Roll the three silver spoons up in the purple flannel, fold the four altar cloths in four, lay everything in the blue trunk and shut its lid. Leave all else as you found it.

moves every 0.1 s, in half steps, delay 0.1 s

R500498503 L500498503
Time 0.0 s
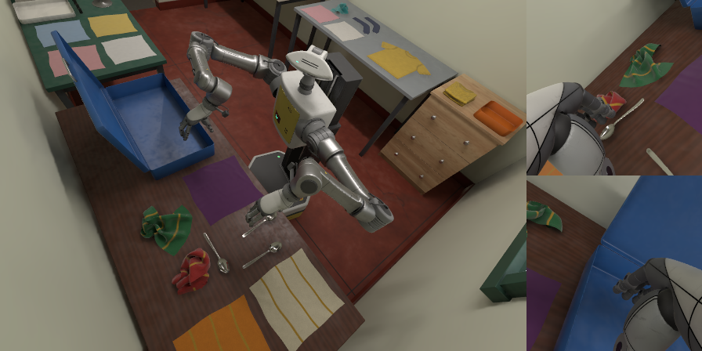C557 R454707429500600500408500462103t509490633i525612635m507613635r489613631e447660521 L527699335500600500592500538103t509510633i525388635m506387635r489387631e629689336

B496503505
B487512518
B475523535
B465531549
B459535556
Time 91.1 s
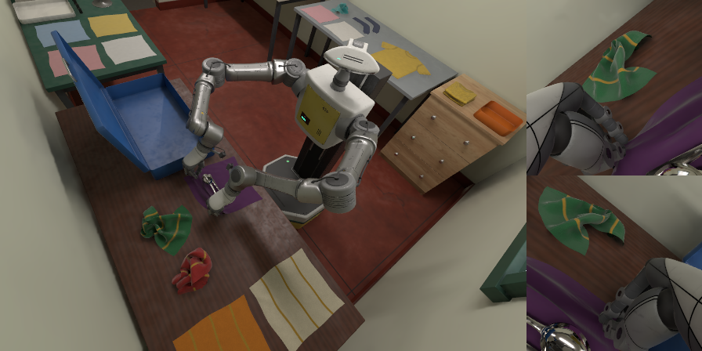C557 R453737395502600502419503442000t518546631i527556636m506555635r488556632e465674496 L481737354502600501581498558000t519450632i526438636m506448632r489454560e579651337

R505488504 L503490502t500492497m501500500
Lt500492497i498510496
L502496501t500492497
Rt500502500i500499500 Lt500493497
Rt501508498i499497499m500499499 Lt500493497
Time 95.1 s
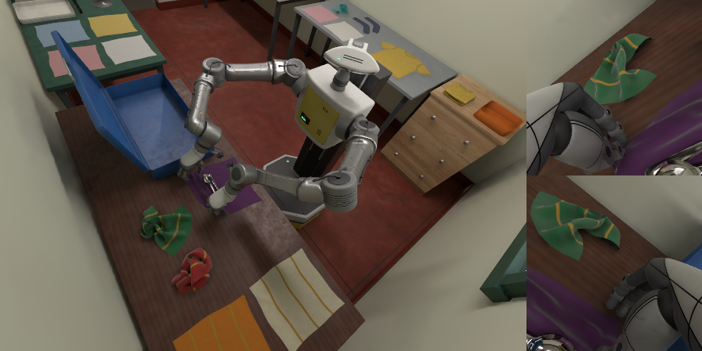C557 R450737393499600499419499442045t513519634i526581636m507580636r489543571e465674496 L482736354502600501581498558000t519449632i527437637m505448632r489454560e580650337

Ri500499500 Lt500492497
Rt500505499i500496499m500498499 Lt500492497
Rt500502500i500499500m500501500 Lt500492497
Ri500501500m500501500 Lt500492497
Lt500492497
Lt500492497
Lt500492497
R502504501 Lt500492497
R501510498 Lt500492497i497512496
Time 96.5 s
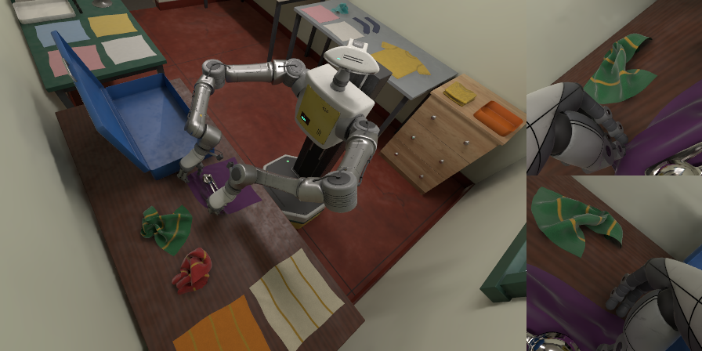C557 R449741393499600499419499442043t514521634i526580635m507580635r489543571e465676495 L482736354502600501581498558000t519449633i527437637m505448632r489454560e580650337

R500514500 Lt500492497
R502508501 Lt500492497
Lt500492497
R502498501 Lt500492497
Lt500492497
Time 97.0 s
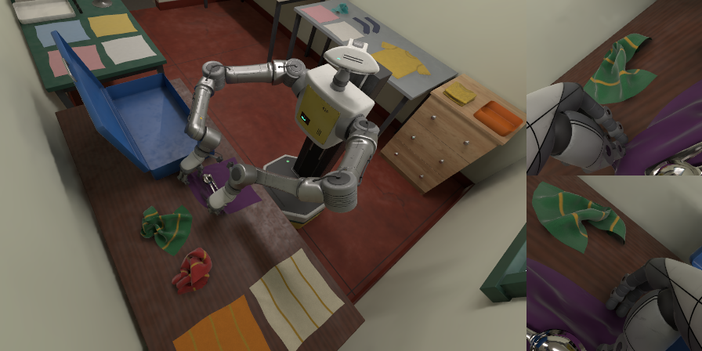C557 R449744393499600499419499442043t514521634i526580635m507580635r489543571e465677495 L482736354502600501581498558000t519449633i527437637m505448632r489454560e580650337

Lt500492497
R503500500 Lt500492497
R503502500 Lt500492497m501502500
R502504501 Lt500492497
Lt500492497
R502500501 Lt500492497i497513496
R502502501 Lt500492497
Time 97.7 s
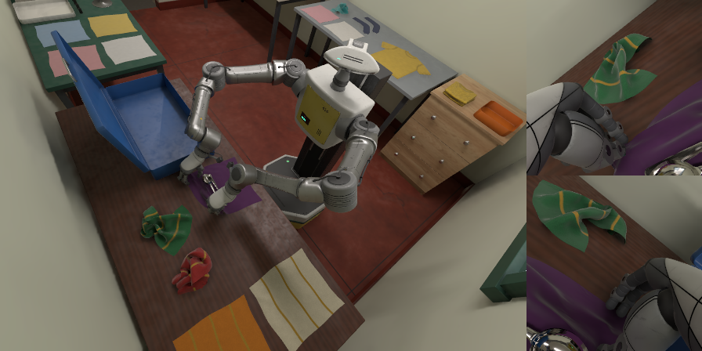C557 R449744393499600499419499442043t514521634i526580635m507580635r489543571e466678495 L482736354502600501581498558000t519449633i527437637m506448632r489454560e580650337

R502504501 Lt500492497
R502506501 Lt500491496
R502508501t500501500 Lt500491496
Lt500491496
R502506501 Lt500491496
Lt500491497
Lt500491497
Lt500491497
Lt500491496m500502499
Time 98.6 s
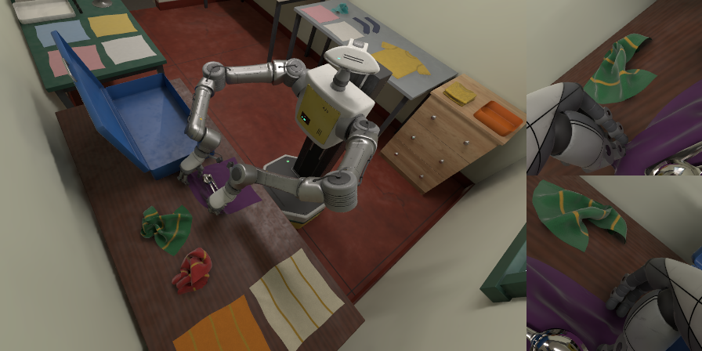C557 R449744393499600499419499442043t514521634i526580635m507580635r489543571e466678494 L482736354502600501581498558000t519450633i527438637m506448633r489454560e580650337

Lt500491496m500503499
Lt500491496
Rt500502501m501500500 Lt500491496
Lt500491496
R503506502 Lt500491496
R505506504t500502500i500499500m500499500 Lt500490496
Rm499499500 Lt500490496
R505506504t500503499 Lt500490496
Lt500490496
R506506502t501509498i500496499m500496499r500500499 Lt500490496
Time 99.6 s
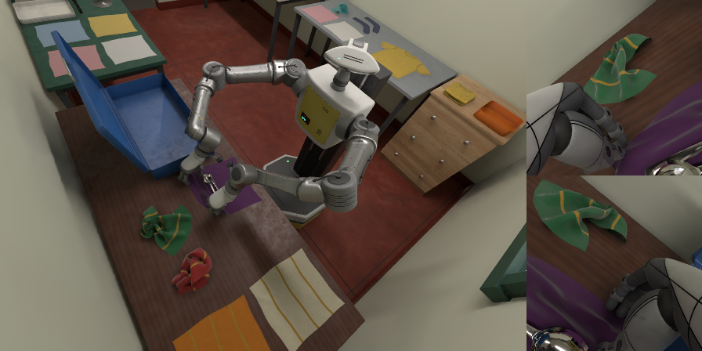C557 R450745393499600500419499442039t514524634i526579635m507579635r489543571e466678495 L482736354502600501581498558000t519450633i526438637m506449632r489454560e580650337

R506504502t501516497i499492499m500493498r500500497 Lt500490496
R505504504t502521495i499490498m500490497 Lt500490496
R505504504t501516496i499492499m500492498r500500497 Lt500490496
R505506504t500510497i499493499m500494499r500500497 Lt500490496
R506504505t499506499i500494500m500495500r500500497 Lt500490496
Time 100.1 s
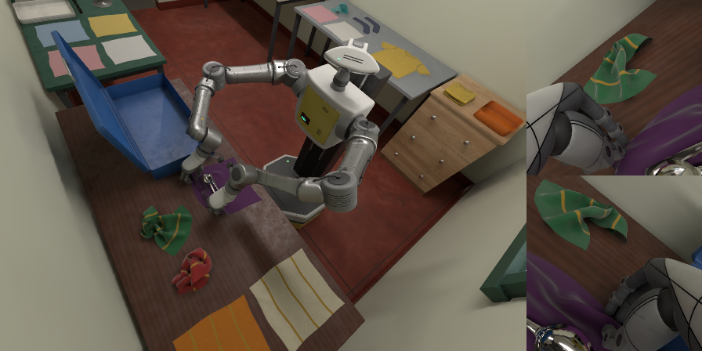C557 R450745393499600499419499442008t518545629i525569633m507569632r489543567e465678495 L482736354502600502581498558000t519450633i526438637m506449632r489454560e580650337

R506506505t499504499i500495499r500500497 Lt500490496
Rt499503500i500496500m500496500r500501497 Lt500490496
R505506504t498500501r500501497 Lt500490496
Rt498500501 Lt500490496
R505506507t499500500r500501498 Lt500490496
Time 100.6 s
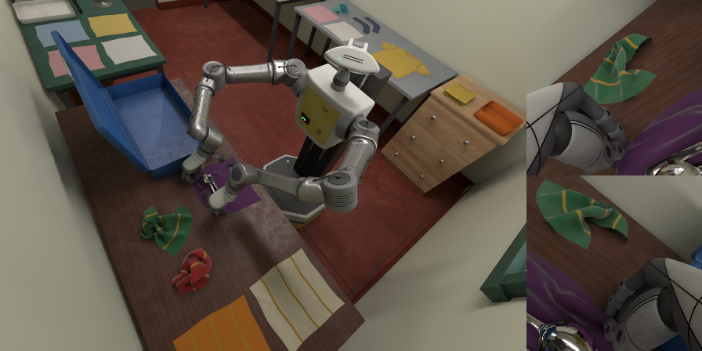C557 R451745394499600499419498442000t519548630i524563633m507563632r489544562e465678496 L482736354502600501581498558000t519450633i526438637m505449632r489454560e580650337

R505508507t499500501m500499501 Lt500490496
Rt499501500i500499500r500502499 Lt500490496
R506506505t500507498i500495500m500496499 Lt500490496
Rt500509497i500494499m500495498 Lt500490496
R505508507t500509497 Lt500490496
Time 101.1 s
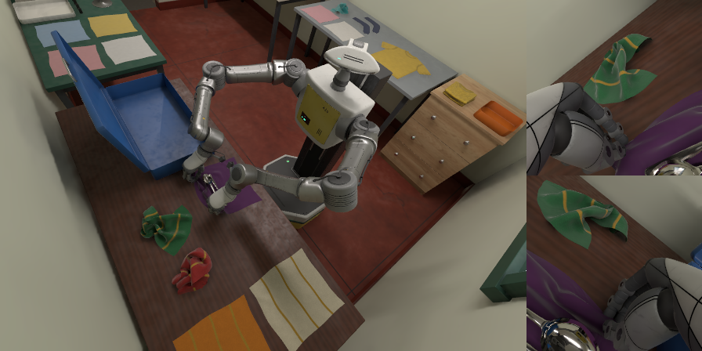C557 R452745394499600498419498442000t519548631i525562634m507560633r489546561e465678496 L482736354502600501581498558000t519450633i526438637m506449632r489454560e580650337

R505508507t500510496i499494498m499496498 Lt500490496
Rt500510496i499493498m499496499 Lt500490496
Rt500510496 Lt500490496
Rt500510496m500496499 Lt500490496
Rt500510496 Lt500490496
Rt500510496i498492498m500496498 Lt500490496
R503508502t500511496 Lt500490496
Rt500511496 Lt500490496
Rt500511495m500495498 Lt500490496
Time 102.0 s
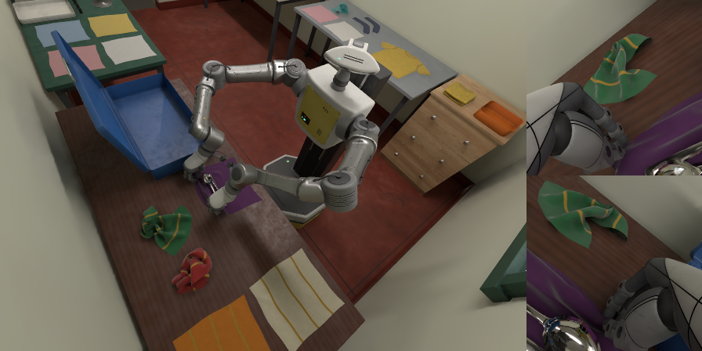C557 R452745395499600498419498442000t519549631i525562634m506558633r489547561e465678496 L482736354502600501581498558000t519450633i526438637m506449632r489454560e580650337

Rt500512495i499491497 Lt500490496
Rt500512495 Lt500490496
R502498501500500500500t500511495 Lt500490496
Rt500509496i499493498m500496498 Lt500490496
R502500504503500500500t500508497m500497499 Lt500490496
R503496505t500508497i499494498 Lt500490496
R502494504t500507497 Lt500490496
R502490501t500507497 Lt500490496
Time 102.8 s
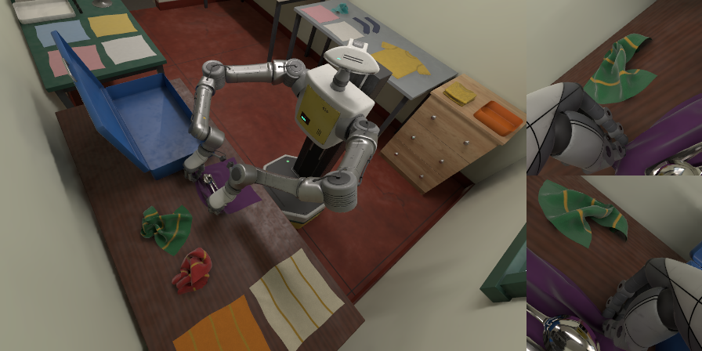C557 R453745395499600499419499442000t518548632i525561635m506558633r489547561e465677497 L482736354502600501581498558000t519450633i526438637m506449632r489454560e580650337

R502486501t500507497 Lt500490496
R503486502t500507497 Lt500490496
R503488502t500507497 Lt500490496
R503488502t500507498m500498499 Lt500490496
R502488501t500506498 Lt500490496
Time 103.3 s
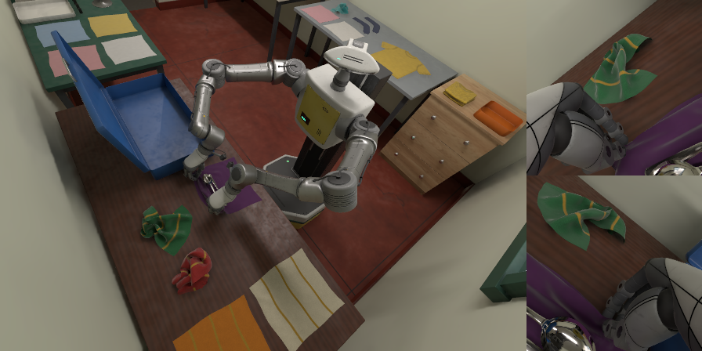C557 R453742395499600499419499442000t518548632i525561635m506558633r489547561e465676497 L482736354502600501581498558000t519450633i526438637m506449632r489454560e580650337

R502488501t500506497 Lt500490496
R502488501t500506497i499494498 Lt500490496
R502490501t500506497 Lt500490496
Rt500507498 Lt500490496
Rt500507498 Lt500490496
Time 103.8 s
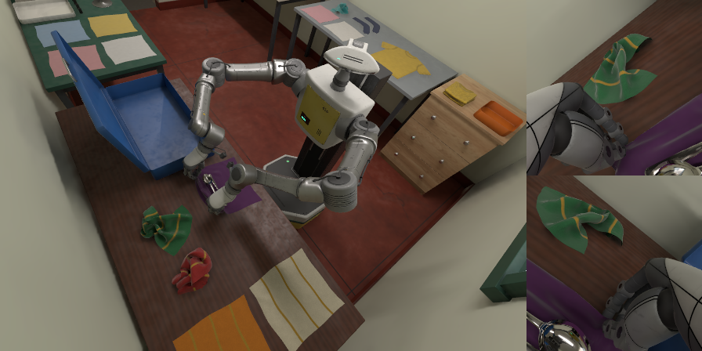C557 R452740395499600499419499442000t518548632i526561634m506558633r489547561e465675497 L482736354502600501581498558000t519450633i526438637m506449632r489454560e580650337

Rt500507498 Lt500490496
Rt500506497 Lt500490496
Rt500506497 Lt500490496
R506492505499500502500t500506497 L506496502498500503500t500490496
R511484506498500503500t500507498 L509492505495500506500t500490496
R514480508496500505500t500507498 L512492507494500508500t500490496
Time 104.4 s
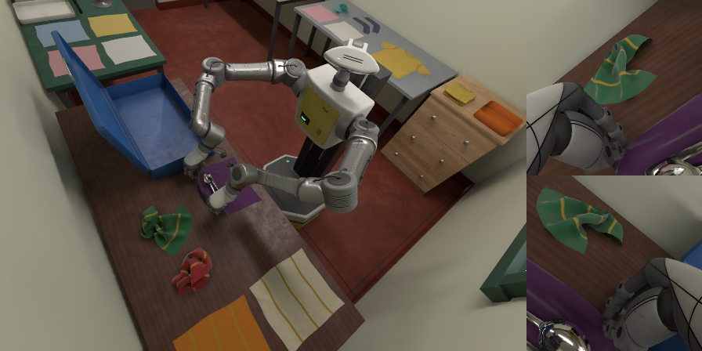C557 R453738396498600499419498442000t518548632i526561635m506558633r489547561e465674498 L482735354500600500581500558000t519450633i526438637m506449632r489454560e581650336

R514480508495500506500t500507498 L514492508494500508500t500490496
R514484508495500506500t500507497 L514494508495500506500t500490496
R515486510495500506500t500507497m500497499 L513494510494500508500t500490496
R517490511495500506500t500507497 L513496510495500509500t500490496
R514492511495500506500t500507497 L514498511495500509500t500490496
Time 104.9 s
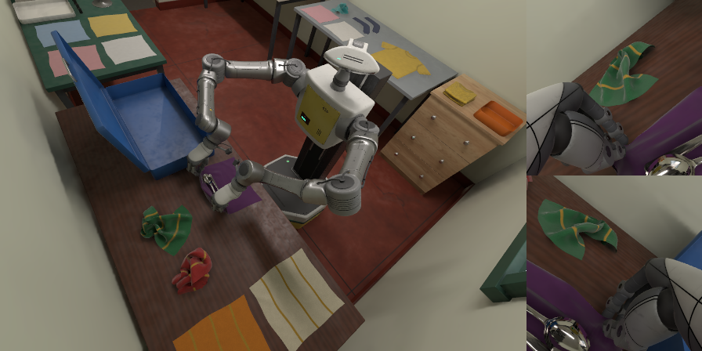C557 R456735398492600494419490442000t518548632i526561635m507558633r489547561e464672501 L485734356493600495581509558000t519450633i526438637m505449632r489454560e583652334

R516496512497500508500t500507497 L517500511494500508500t500490496
R517500511495500509500t500507497 L517500511493500509500t500490496
R519502512493500509500t500507497 L519500512493500509500t500490496
R519500515493500509500t500507497 L519502512493500509500t500490496e504512495
R519500515494500511500t500507497 L517504514493500509500t500490496e504510495
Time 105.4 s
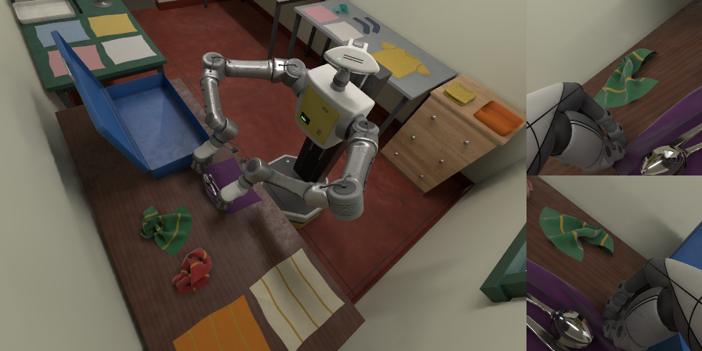C557 R460735401485598489420481443000t518548632i526561635m507558633r489547561e464672504 L489734358484598489580519557000t519450633i526438637m506449632r489454560e586655332

R519500512494500511500t500507497 L519504515493500509500t500490496
R519502512494500508500t500507497 L517504514493500509500t500490497
R519502512494500508500t500507497 L519502512495500509500t500490497
R519504512494500508500t500507497 L519504512497500508500t500490496
R519504512495500509500t500507497 L517506511495500506500t500490496i497513495
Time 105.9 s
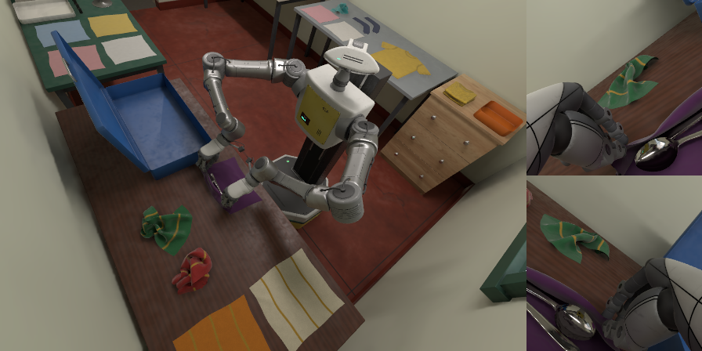C557 R464735404477596483422471444000t518548632i526561635m507558633r489547561e464674506 L493735361476596483578529556000t519449633i527437637m506448633r489454560e587658331

R519504512497500508500t500507497 L516506512495500506500t500491496
R517504511495500506500t500507497 L516506512495500506500t501490496
R511502509t500507498 L511504509496500505500t500490496
Rt500507498 Lt500490496
R503498502t500507497 Lt500490496
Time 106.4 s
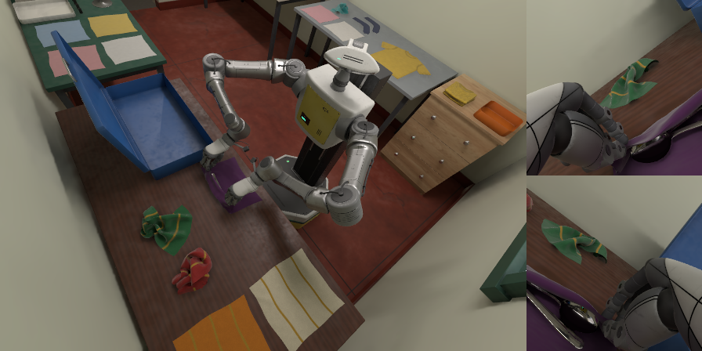C557 R467736406473594480424466445000t518548632i526561635m507558633r489547561e464676507 L495737363472594480576534555000t519449633i527438637m506448633r489454560e587662330

Rt500507497 Lt500490496
Rt500507497 Lt500490496
Rt500507497 Lt500490496
Rt500507497 Lt500490496
Rt499503499i499497499m500501500r500499501 Lt500490496
Rt498493501i500504500m500507501r500498505 Lt500490496
Rt497484502i500509501m500512502r500500507 Lt500490496
Rt497483502i500510501m500511502r500498509 Lt500490496
